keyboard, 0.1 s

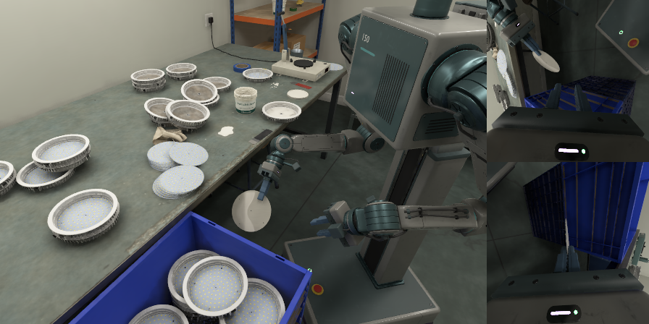R 61 744 797, -37 67 -65, -33 -75 -58, 2. L 214 667 587, -51 71 49, 51 71 -49, 26. Camera 1412, 0 59 81, 100 1 0

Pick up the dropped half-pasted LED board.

R> r7 x2 L> r7
